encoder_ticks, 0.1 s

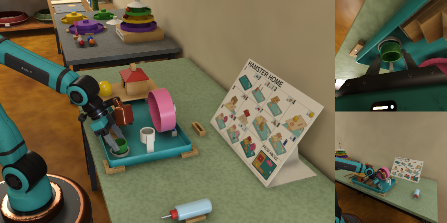R joints 58 -24 134 6 42 -11, 306 -363 44, 31 -37 -88, 77 64 0, 55. Base. Camera -215 -1269 739, 56 68 -48, 77 -64 0
2706,1774,3568,2112,2526,1921,55,0,0,2048

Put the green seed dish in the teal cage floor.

2706,1776,3574,2113,2520,1920,43,0,0,2048
